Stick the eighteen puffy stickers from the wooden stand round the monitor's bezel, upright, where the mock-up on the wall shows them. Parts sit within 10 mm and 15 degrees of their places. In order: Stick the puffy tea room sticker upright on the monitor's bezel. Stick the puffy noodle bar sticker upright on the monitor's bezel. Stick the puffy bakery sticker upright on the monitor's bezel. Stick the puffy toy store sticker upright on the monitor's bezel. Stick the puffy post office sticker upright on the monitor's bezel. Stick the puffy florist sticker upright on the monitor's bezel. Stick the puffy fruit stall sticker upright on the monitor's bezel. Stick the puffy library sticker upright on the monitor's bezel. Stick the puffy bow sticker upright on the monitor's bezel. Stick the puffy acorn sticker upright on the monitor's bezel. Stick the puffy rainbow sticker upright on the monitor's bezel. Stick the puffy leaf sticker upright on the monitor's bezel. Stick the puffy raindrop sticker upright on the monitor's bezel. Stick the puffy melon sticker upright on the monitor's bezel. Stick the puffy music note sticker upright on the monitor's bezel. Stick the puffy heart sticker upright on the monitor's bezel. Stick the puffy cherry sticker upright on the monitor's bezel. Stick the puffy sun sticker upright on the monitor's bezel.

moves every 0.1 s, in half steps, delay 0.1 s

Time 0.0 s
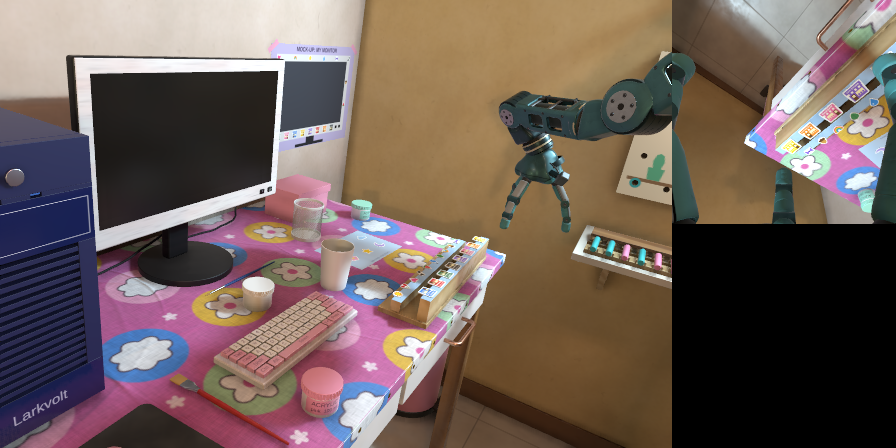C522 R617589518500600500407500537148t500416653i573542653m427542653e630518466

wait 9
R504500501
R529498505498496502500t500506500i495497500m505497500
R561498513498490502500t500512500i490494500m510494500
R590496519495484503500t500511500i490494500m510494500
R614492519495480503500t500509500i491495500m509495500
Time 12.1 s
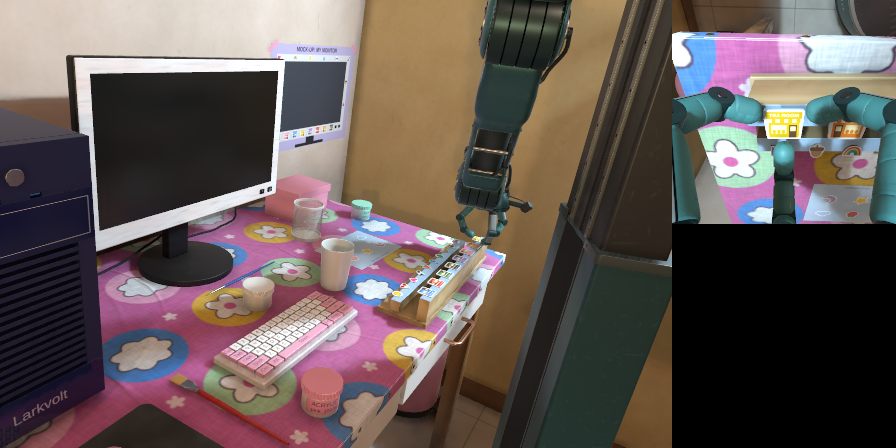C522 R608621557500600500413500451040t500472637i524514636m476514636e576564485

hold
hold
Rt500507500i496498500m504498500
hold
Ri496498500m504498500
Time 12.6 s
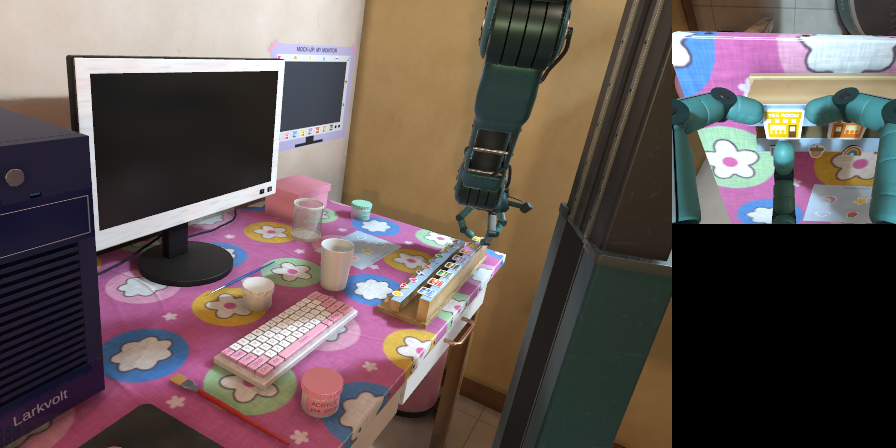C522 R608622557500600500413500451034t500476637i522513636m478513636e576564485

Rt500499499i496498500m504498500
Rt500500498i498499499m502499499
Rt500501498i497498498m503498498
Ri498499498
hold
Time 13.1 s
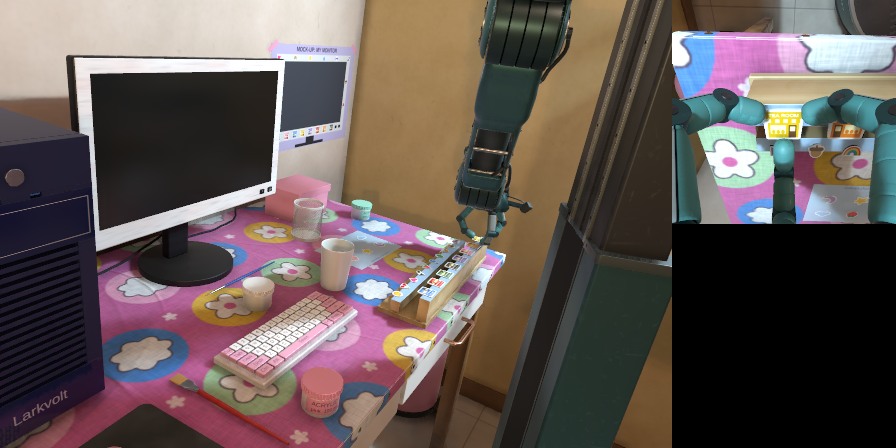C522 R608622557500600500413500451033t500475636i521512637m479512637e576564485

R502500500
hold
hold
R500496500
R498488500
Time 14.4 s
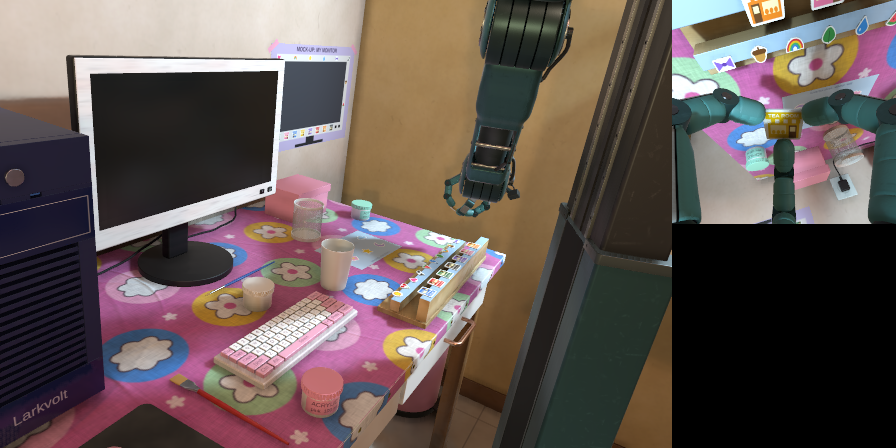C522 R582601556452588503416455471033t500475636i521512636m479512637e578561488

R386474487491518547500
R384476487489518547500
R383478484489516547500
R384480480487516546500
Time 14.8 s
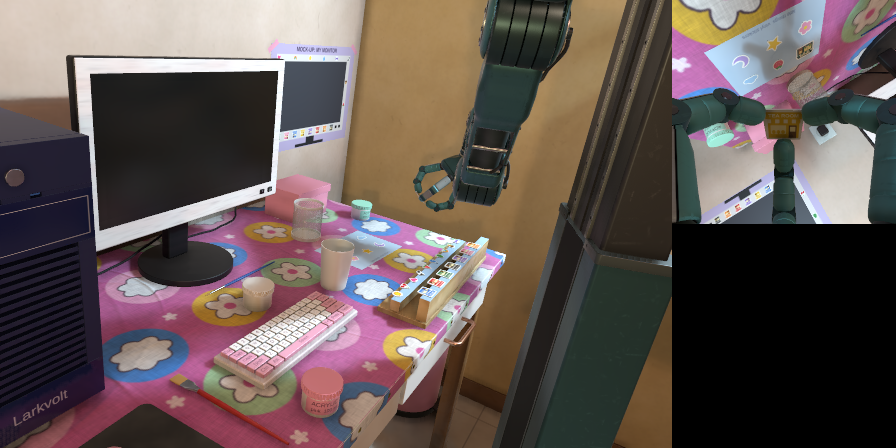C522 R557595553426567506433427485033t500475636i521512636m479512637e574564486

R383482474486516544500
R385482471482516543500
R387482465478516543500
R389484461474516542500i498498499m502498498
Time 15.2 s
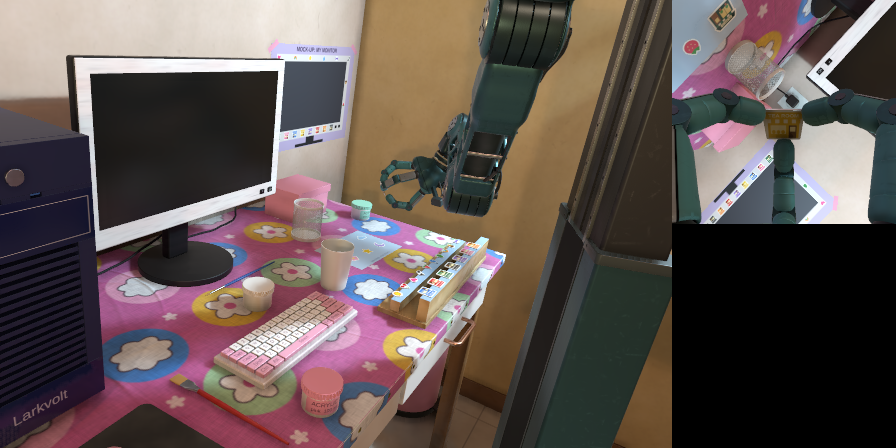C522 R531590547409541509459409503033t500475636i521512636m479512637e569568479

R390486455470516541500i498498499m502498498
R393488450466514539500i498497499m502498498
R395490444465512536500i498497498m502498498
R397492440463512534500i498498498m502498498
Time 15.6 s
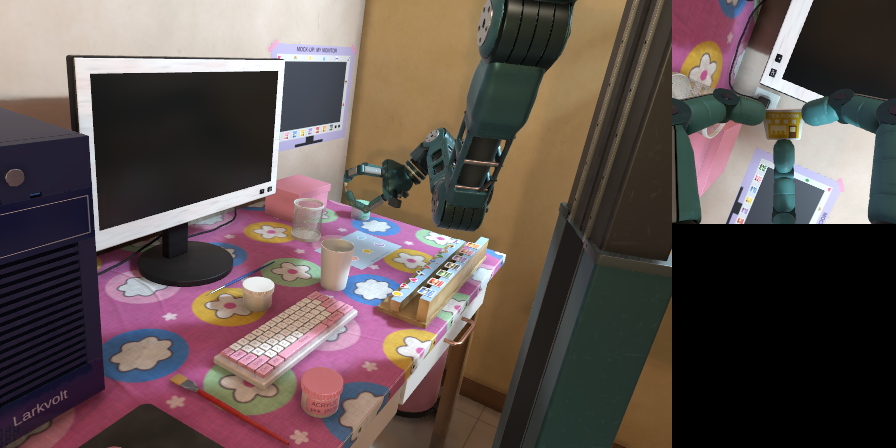C522 R508587536402517512487405529033t500475636i521512636m478512636e563573470

R400494437459512533500i498498498m502498498
R403496433457510533500i498498499m502497499
R407496432457510533500i498498499m502497499
R409496430453510532500
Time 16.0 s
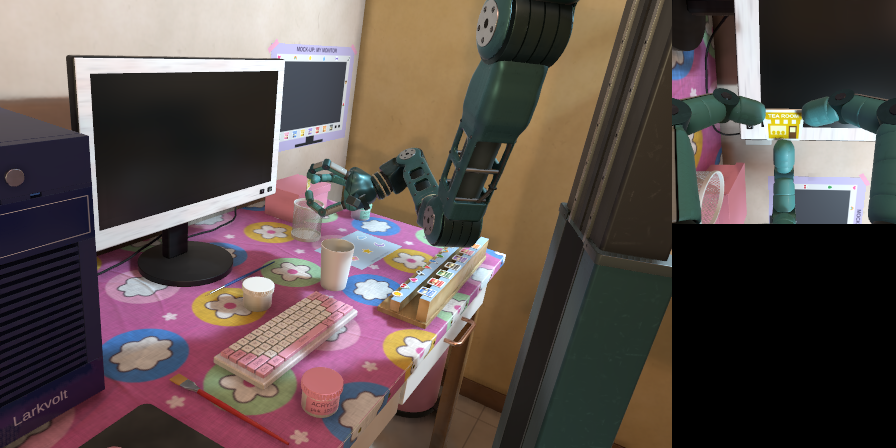C522 R486585522402498518513418556033t500475636i521512636m478512636e559577457

R411498431452510530500
R412498429450510527500
R414498427451508525500
R418500426449508525500
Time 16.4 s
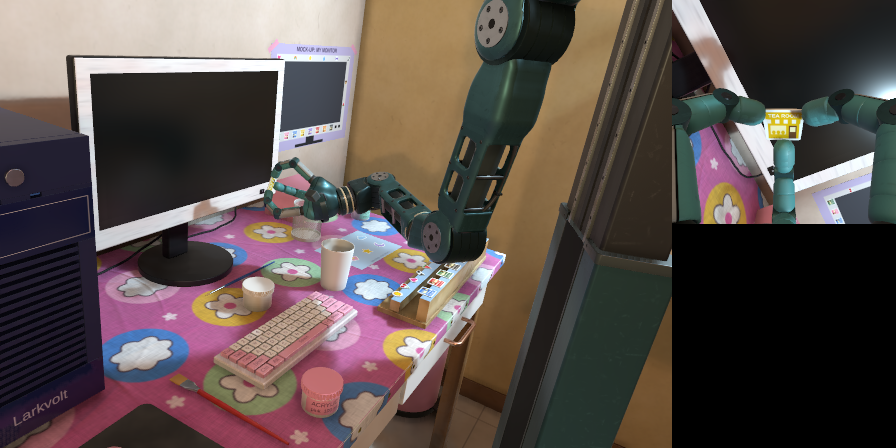C522 R467583507405486528532448580033t500475636i521512636m478512636e558579447

R426504427445506524500
R432508428441506524500
R441516434439506521500
R448526440437508519500
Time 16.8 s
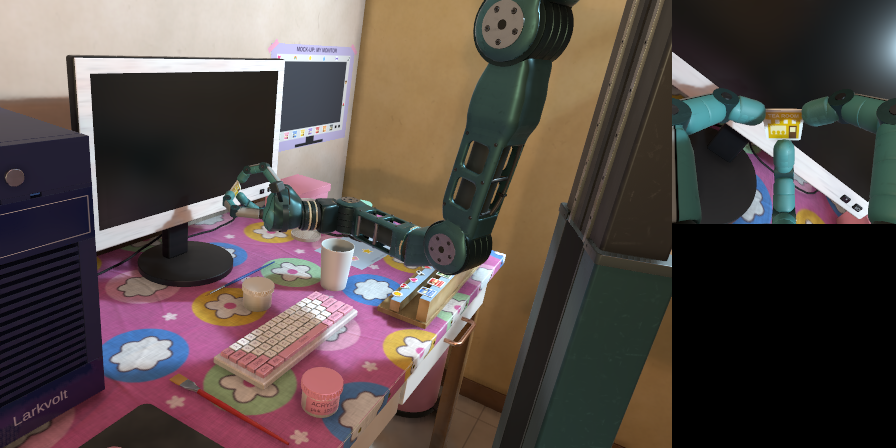C522 R452584493410484540541493591033t500475636i521512636m478512636e559579441

R453540448440508515500
R457550459443506510500
R459550480450504507500
R460544495460504507500
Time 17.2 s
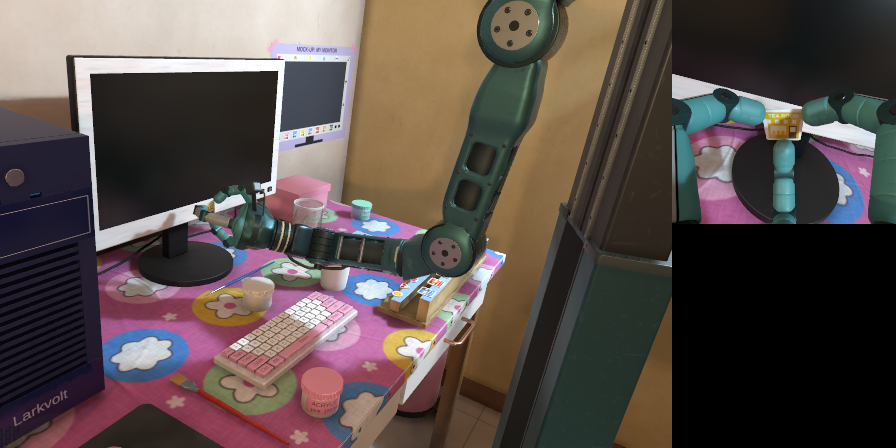C522 R443594484413496549545534582033t500475636i521512636m478512636e555579442

R466534506470506509500
R475524512478506508500
R486512510487504504500
hold
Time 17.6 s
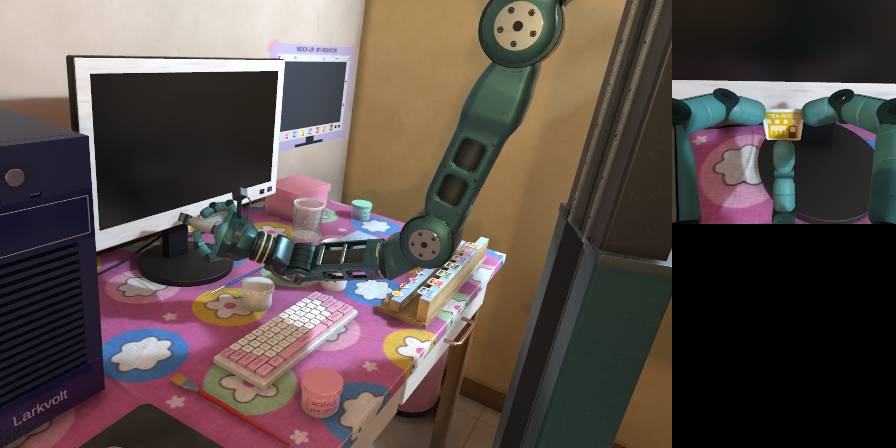C522 R437600486415500553546550573033t500475636i521512636m478512636e547578444

hold
hold
R508478501
R509464504498500500500
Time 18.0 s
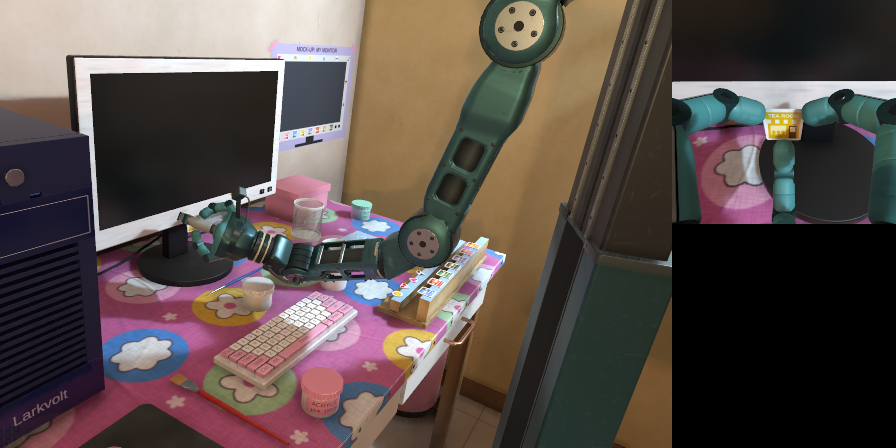C522 R438598486415500553546550573033t500475636i521512636m478512636e549578444

R490484512
R465514522i498498499m502497499
R459524525502498500500i498498499m502497499
R466520520i498498499m502497499
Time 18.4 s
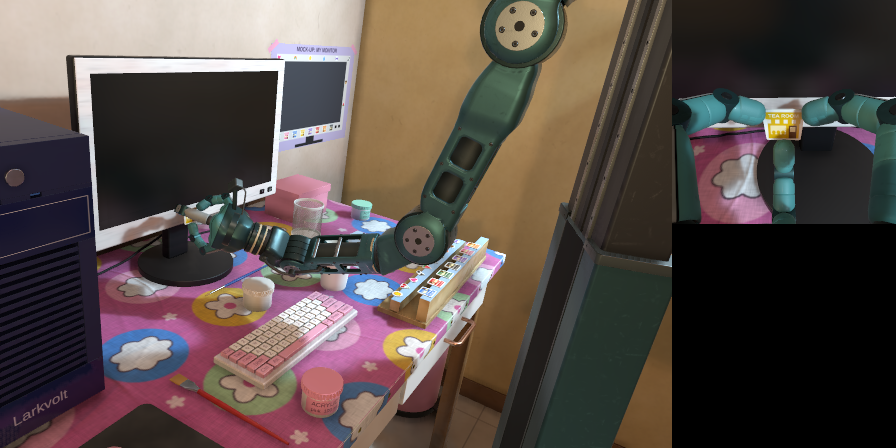C522 R433598490415500552545551573033t500475636i521512636m478512636e542576447

R481510513502500500500i498498499m502497499
Ri498498499m502497499
Ri498498498m502497498
Ri498498498m502497498
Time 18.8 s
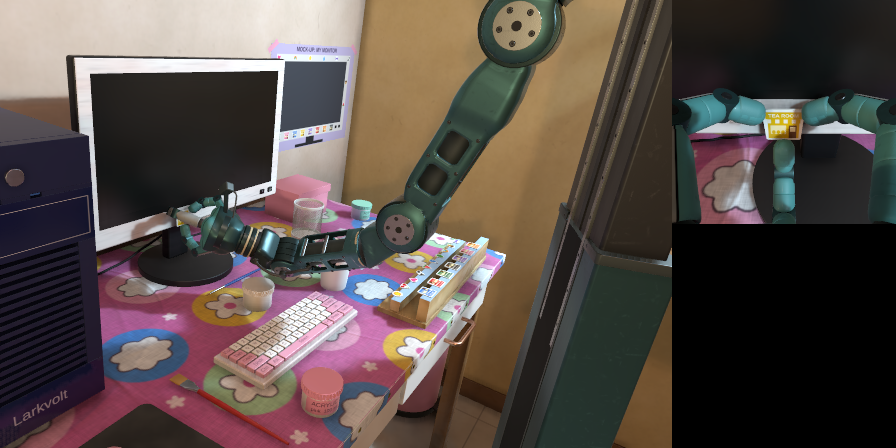C522 R430599492415500552545550574033t500475636i521512636m478512636e538575449

Ri498498498m502497498
R495502503i498498499m502497499
R493500505i498498499m502497499
R493498507i498498499m502497498
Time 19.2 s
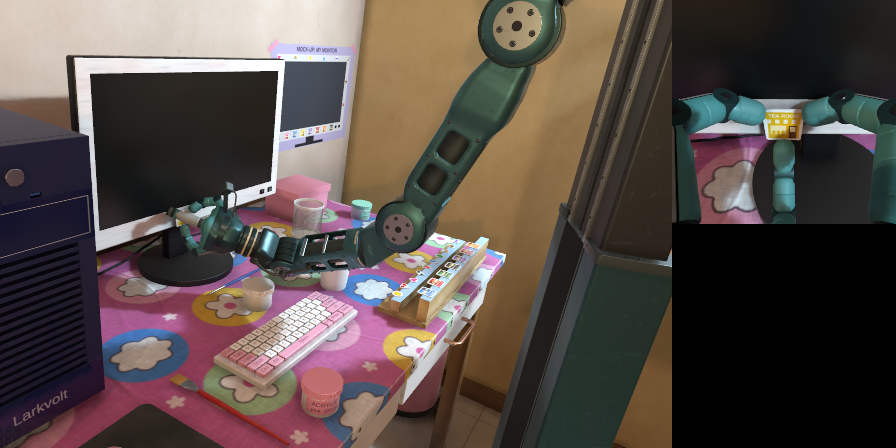C522 R429600492415500552545550574033t500475636i521512636m478512636e537574450

R493500505i498498499m502497498
hold
hold
hold
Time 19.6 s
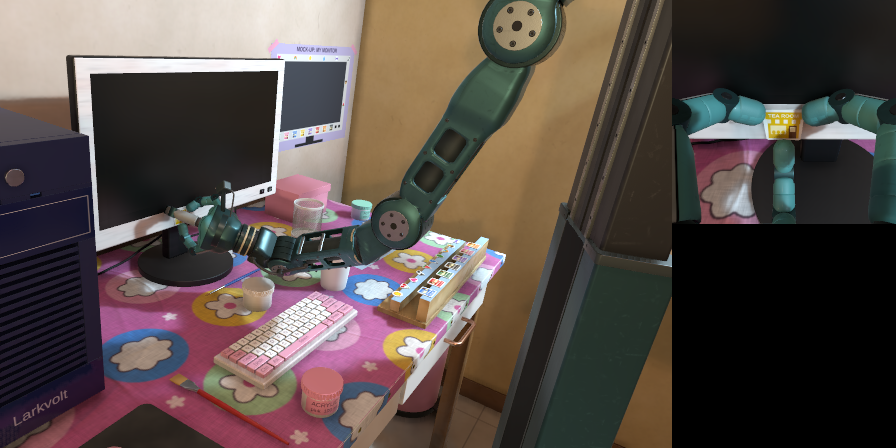C522 R429600493415500552545550574033t500475636i521512636m478512636e536574451

Rt500503499i497497498m503497498
Rt500505498i494495496m506494496
R498500502500502500500t500508497i490493494m510492494
R495500503t500508496i490492493m510492493
R495500503i490492494m510492493
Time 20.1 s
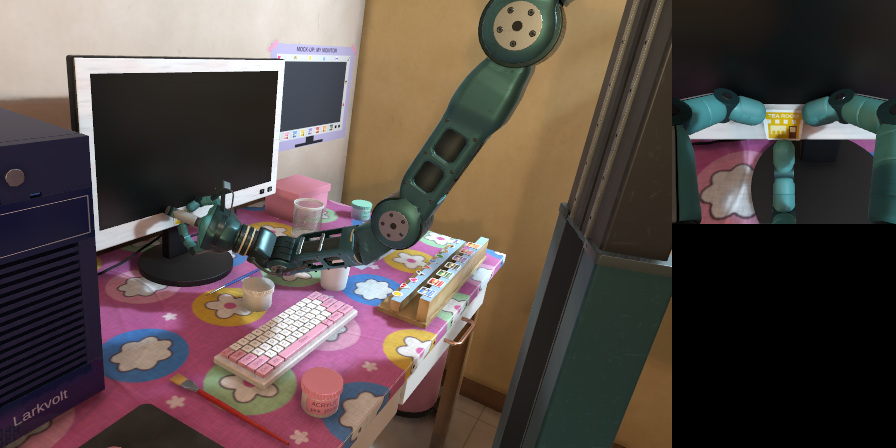C522 R429600493415500553546550573033t500475637i521512636m478512636e536574451

Ri490492494m510492493
Ri490492493m510492493
Ri490492493m510492493
R498502500i490492493m510492493
Ri490492493m510492493
Ri490492493m510492493
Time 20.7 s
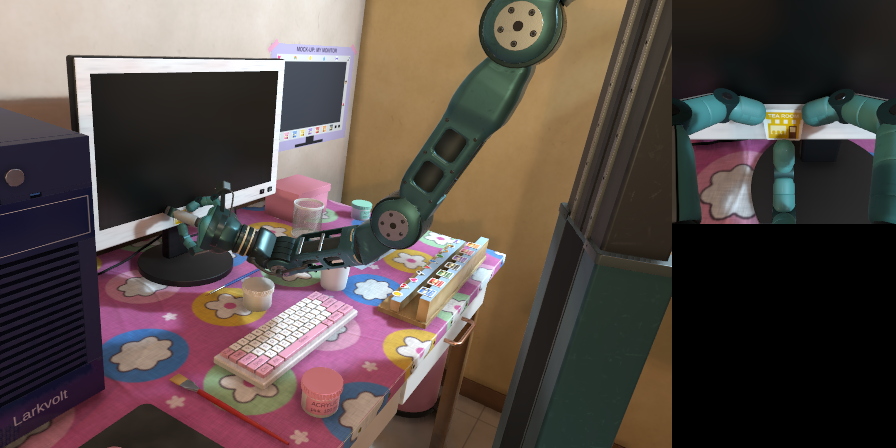C522 R428600493415500553546550574033t500475637i521512636m478512636e536574451

R500500502i490492493m510492493
R500500500i490492493m510492493
Ri490492493m510492493
Ri490492493m510492493
Ri490492493m510492493
Ri491492494m509492494
R498500502t500504498i495496497m505496497
R495498503t500499500i499500500m501500500
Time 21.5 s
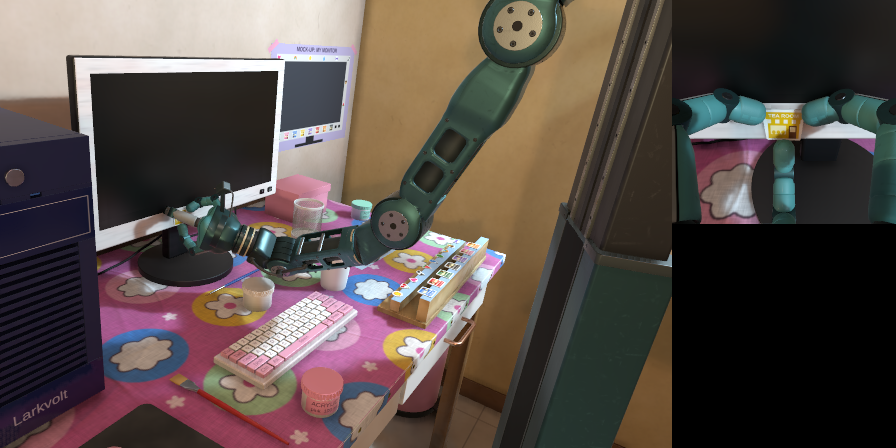C522 R428600493415500553546550573033t500475637i521512636m478512636e536574451

Ri501501500m499501500
Rt500498500i502501500m498501500
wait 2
Rt500498501
R500500500
hold
Rt500498501
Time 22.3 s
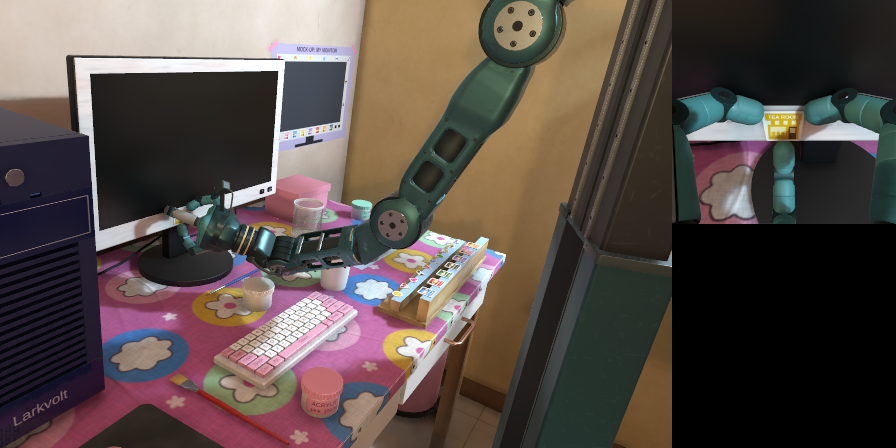C522 R428600493415500553546550573037t500473637i523513636m477513636e535574451

hold
Rt500498502
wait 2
R498502500t500499501
R498504502
R498502502498500498500
R500502502
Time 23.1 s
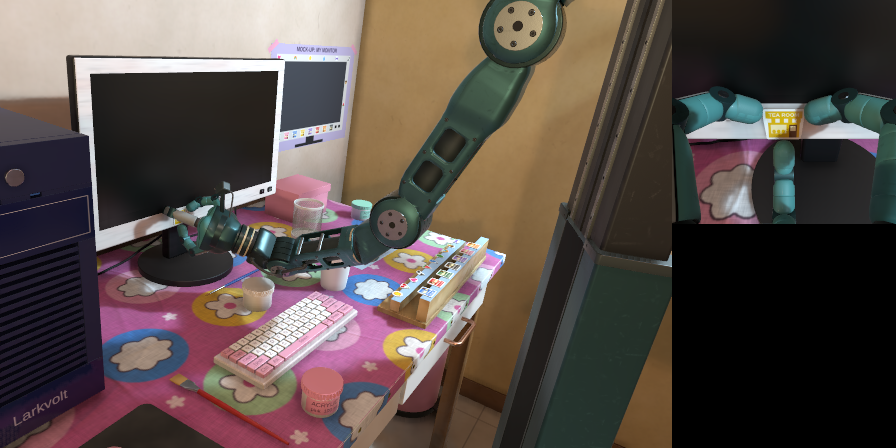C522 R428600493415500553546550573037t500472637i523513636m477513636e536574451

hold
Rt500501500
Rt500505500i496498501m504498501
Rt500506499m504498500
Rt500500499i496498500m504498500
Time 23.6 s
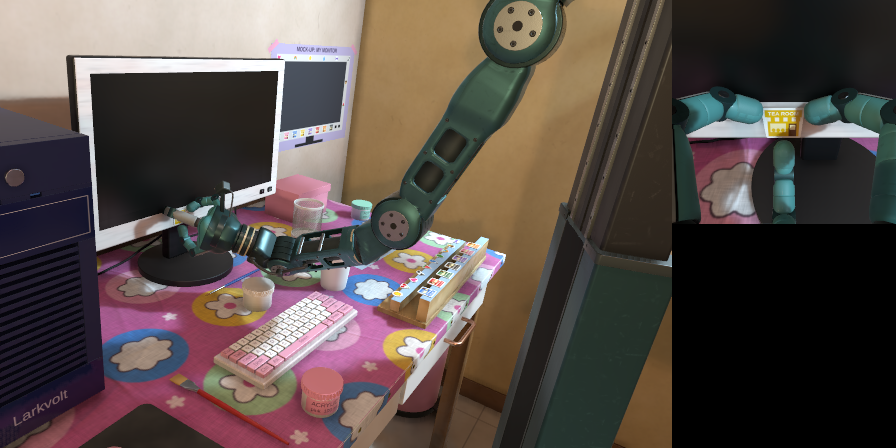C522 R428600493415501553546550573034t500474637i522513637m478513637e536574451

Rt500499499i500500499m505497500
R498500502t500501499i498499498m502499499
Rt500503499i497498498m503498498
Rm501499498
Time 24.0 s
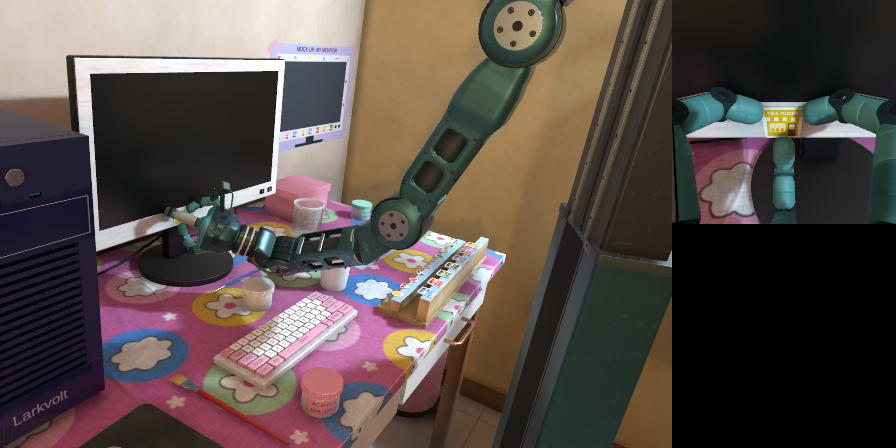C522 R428600493415501553546550573033t500473637i522513637m481511637e536574451

hold
hold
R502500498
R509498496502500500500
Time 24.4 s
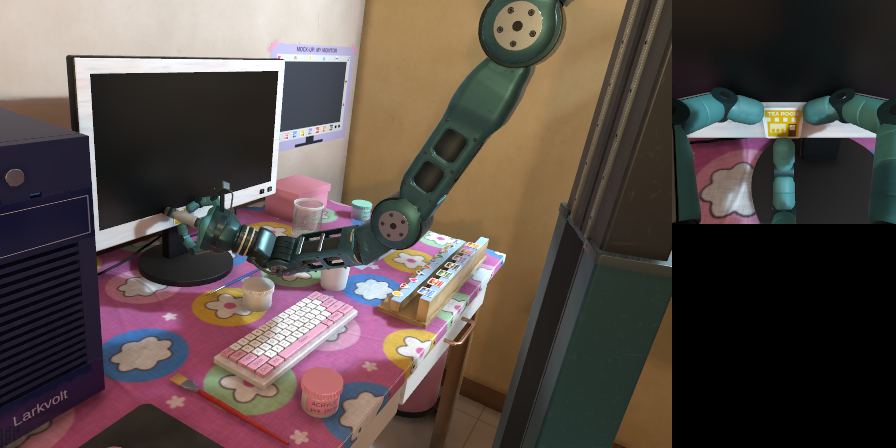C522 R428600493415501553546550573033t500474637i522513637m480511636e536574451

R523486486511496496500
R538470483522492492500
R554452494536490492500
R566440508548492493500
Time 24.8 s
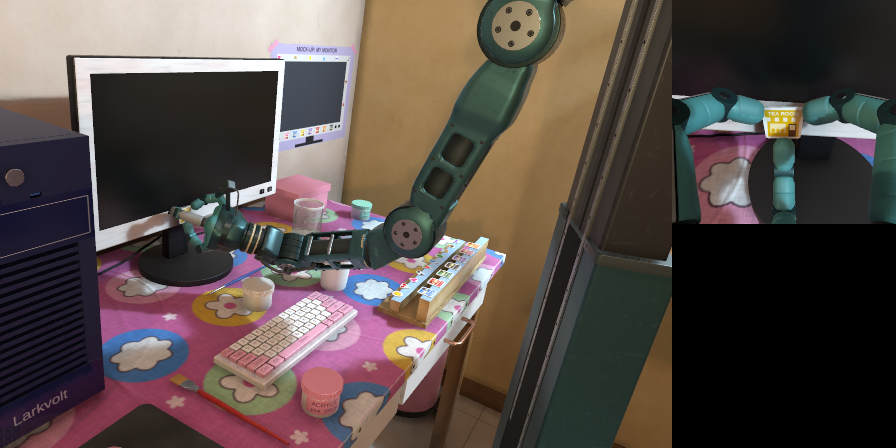C522 R434595490413498550545539580033t500474637i522513637m480511636e547577446

R568442527557492490500
R568454541561492487500
R568472551562492483500
R569486556561492481500
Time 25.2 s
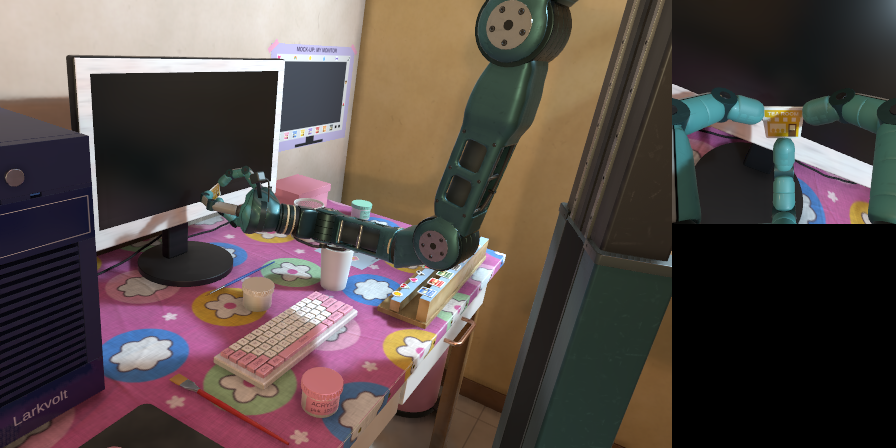C522 R449584497410486540541498591033t500474637i522513637m480511636e556579445

R574496561557492478500
R579500568555494476500
R585502571553494475500
R586502571551492475500i497497499m502498499
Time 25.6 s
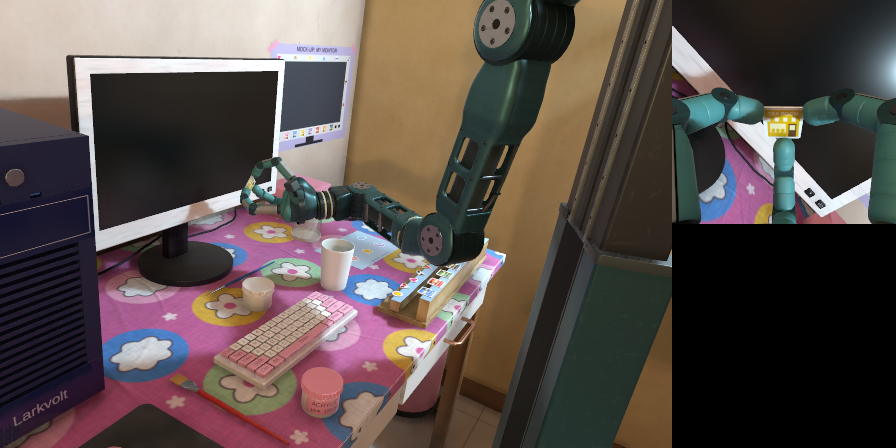C522 R466583510405487529532454583033t500474637i522513637m480511636e557578450

R587504567550492473500i497497499m502498499
R589504567548492472500i497497499m502498499
R589504567546490472500i497497498m501498499
R591504566546490470500i497497498m501498499
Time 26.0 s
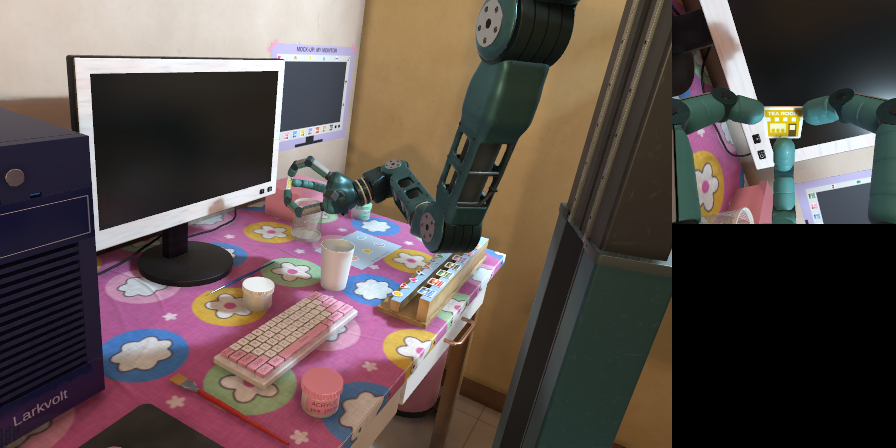C522 R486585524402498521514422561033t500474637i522513637m480511636e559576460

R594504564545490468500i497497498m501498499
R596504563543488467500i497497498m501498499
R599506559541488467500i497497498m501498499
R602508554537486466500i497497498m501498499
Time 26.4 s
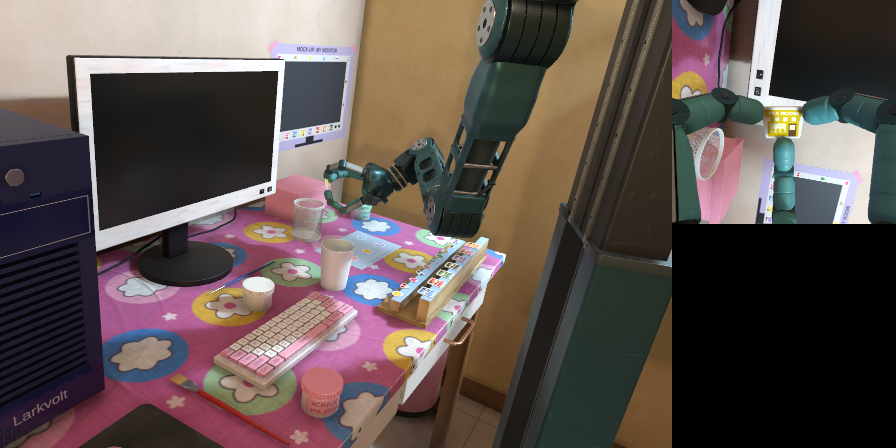C522 R507587538403516515489406533033t500474637i522513637m480511636e564572471

R603512550535486464500i497497498m501498499
R605514546531484463500i497497498m501498499
R609514539528482460500i497497498m501498499
R610516533524482458500i497497498m501498499
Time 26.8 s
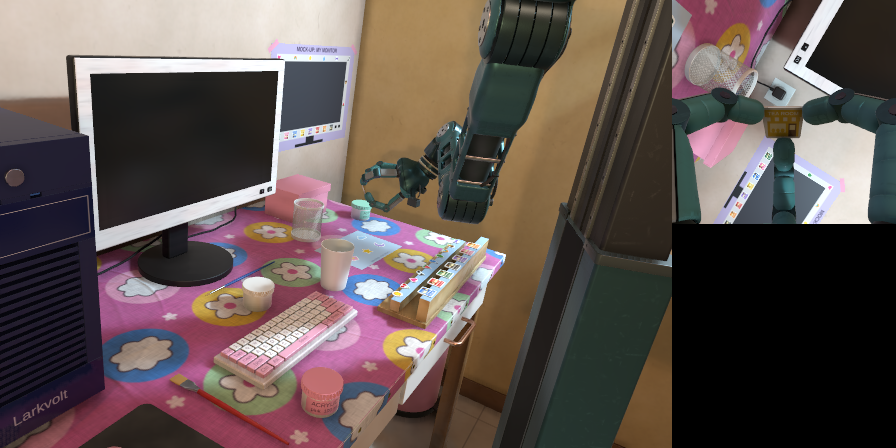C522 R531590548409539511462408507033t500474637i522513637m480511636e570568480

R611518527520482457500i497497498m501498499
R612518523516482456500i497497498m501498499
R612518519514482456500i497497498m501498499
R613520515510480455500i497497498m501498499
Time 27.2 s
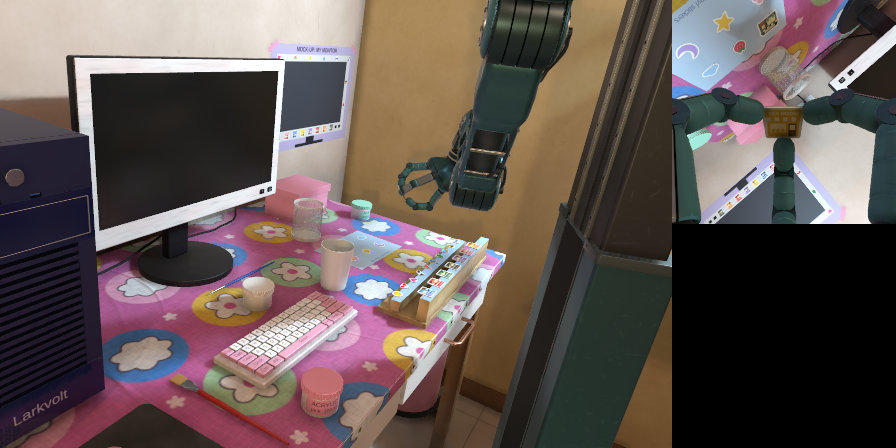C522 R557595553424565508435425489033t500474637i522513637m480511636e575563486

R612522513508480455500i497497498m501498499
R610524510509480453500i497497498m501498499
R610526510507480452500i497497498m501498499
R606530508505478452500i497497498m501498499
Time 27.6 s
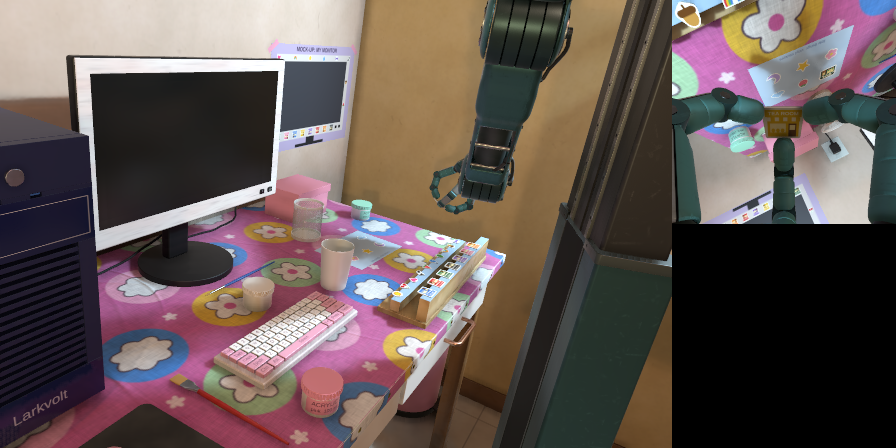C522 R582601556449586503416451474033t500474637i522513637m480511636e579561488

R599536506505478452500i497497498m501498499
R587540504503480452500i497497498m501498499
R564548504502480456500i497497498m501498499
R540552503503482464500i497497498m501498499
